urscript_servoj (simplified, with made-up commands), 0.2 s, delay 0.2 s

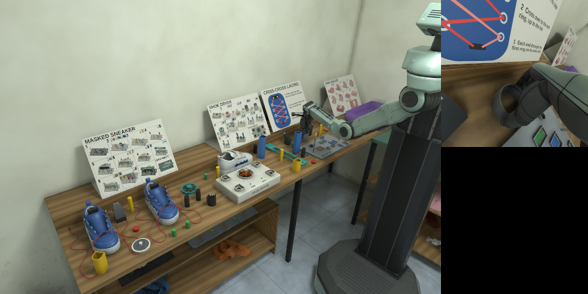R joints 104 42 56 -24 -70 42, -162 -713 54, 1 0 -100, -81 -59 -1, 56, tips 20 4 149, 20 106 150, 8 53 89, -13 49 80. Torso joints 632. Base. Camera 1445 421 952, -54 -70 -47, -79 62 -1
servoj([1.8153, 0.7353, 0.9850, -0.4151, -1.2284, 0.7351])
rq_move(131)
set_thumb([0.020, 0.004, 0.149])
set_index([0.020, 0.106, 0.150])
set_middle([0.008, 0.053, 0.089])
set_ring([-0.013, 0.049, 0.080])
set_torso([0.632])
set_base([0.000, 0.000, 0.0000])

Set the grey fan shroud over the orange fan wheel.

servoj([1.8153, 0.7360, 0.9918, -0.4142, -1.2350, 0.7320])
rq_move(170)
set_thumb([0.020, 0.023, 0.149])
set_index([0.021, 0.087, 0.150])
set_middle([0.008, 0.053, 0.084])
set_ring([-0.013, 0.049, 0.074])
set_base([0.000, 0.000, 0.0001])
